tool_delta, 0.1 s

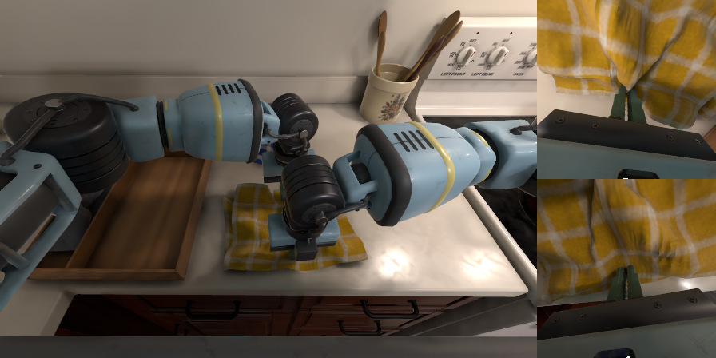R 55 445 196, 0 100 3, 100 0 10, 6. L 44 444 339, 1 100 -3, -100 1 -9, 6. Base. Head 0 49. Camera 1374, 0 75 66, 100 0 0

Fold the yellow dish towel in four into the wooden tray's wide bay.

R500498502500500500497 L499503503499501499497 B500500500
